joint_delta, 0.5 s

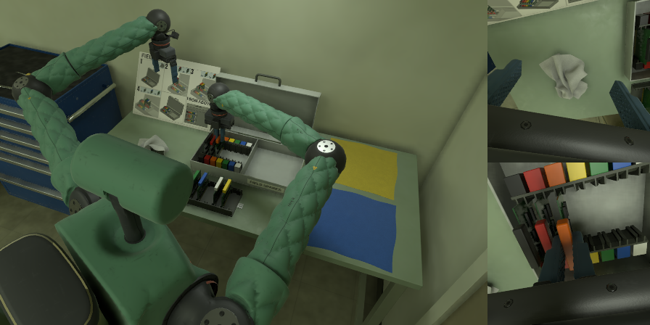R joints 99 -9 -93 81 -81 87 -115, 650 381 957, 0 0 -100, 40 -91 0, 11. L joints 158 80 -136 102 104 -108 20, 605 651 1160, 0 0 -100, 0 -100 0, 110. Torso joints 564. Base. Camera -92 -423 1835, 55 49 -68, 69 -72 3

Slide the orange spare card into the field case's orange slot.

R493500494502494493501489 B500500500
